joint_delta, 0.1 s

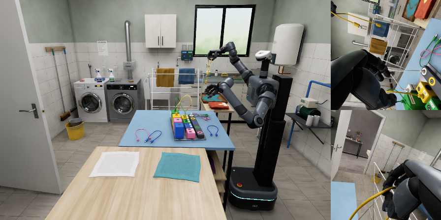R joints 123 84 -70 125 77 -96 97, 508 -159 560, 47 7 -88, 79 -47 39, 0, tips 15 42 106, 24 46 107, 6 45 64, -14 42 56. L joints 25 43 13 110 -94 81 112, 532 189 308, 63 -18 -75, -3 97 -26, 38, tips 16 -19 123, 26 -74 125, 6 -74 124, -15 -74 121. Torso joints 704. Base. Camera 741 1763 736, 9 -94 -34, -100 -10 0

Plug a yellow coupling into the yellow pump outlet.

R490461504491500520498500t505512494i499488491m500500500r500499501 L468481458560436449551503t500501500i500499500m500498500r500498500 B500500500
